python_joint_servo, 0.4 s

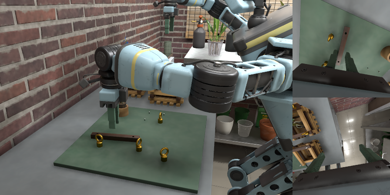R joints 158 41 -104 80 -64 106 -140, 534 -284 287, 0 0 -100, 0 -100 0, 110. L joints 126 60 -90 85 -88 95 -147, 554 429 75, 0 0 -100, 14 -99 0, 26. Torso joints 356. Base. Camera 253 1066 433, 27 -89 -36, -96 -29 0
right.servo_j([2.762, 0.716, -1.808, 1.400, -1.120, 1.852, -2.452])
right.gripper.move(0.110)
left.servo_j([2.199, 1.055, -1.569, 1.478, -1.537, 1.659, -2.572])
left.gripper.move(0.026)
torso.move(0.356)
base.move(0.000, 0.000, 0.000)

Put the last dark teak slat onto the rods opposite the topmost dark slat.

left.servo_j([2.184, 1.054, -1.570, 1.477, -1.538, 1.644, -2.570])
